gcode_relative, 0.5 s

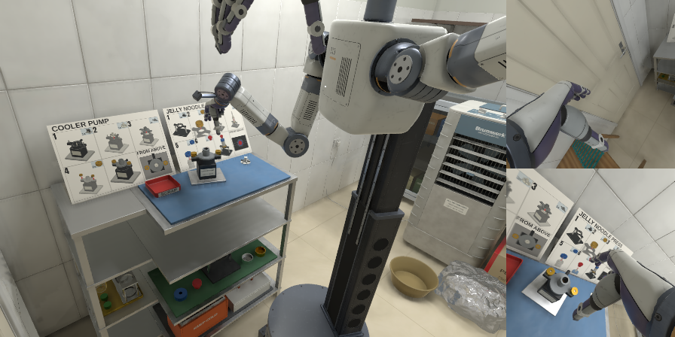R 436 -360 271, -2 -16 -99, 25 -96 15, 96, tips 15 -12 123, 23 106 124, 6 106 125, -10 40 66, -21 39 60. L 442 400 646, 0 0 -100, -100 0 0, 96, tips 15 12 123, 21 -106 124, 4 -106 125, -13 -107 122, -28 -104 102. Camera 548 763 676, -22 -86 -47, -97 22 6

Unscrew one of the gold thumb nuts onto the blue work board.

T1 G91 G1 X-19.5 Y-27.8 Z-11.6 A6.6 B-0.8 C-8.1 S96.0
